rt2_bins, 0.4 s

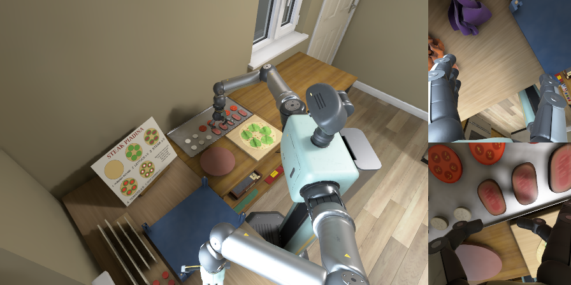R 387 -559 67, -1 -1 -100, -91 -42 2, 48, tips 0 -34 130, 23 98 133, 0 32 131, -23 103 129. L 450 367 296, 0 0 -100, 0 -100 0, 126, tips 0 76 145, 23 -74 147, 0 -74 147, -23 -74 147. Base. Camera 457 542 1216, -2 -64 -77, -100 3 1

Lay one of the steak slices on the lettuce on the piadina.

0 139 123 120 128 129 168 157 128 128 128 128 128 128 128 128 128 128 128 128 128 128 128 128 128 128 0 128 128 128 128 128 128 128 128 128 128 128 128 128 128 128
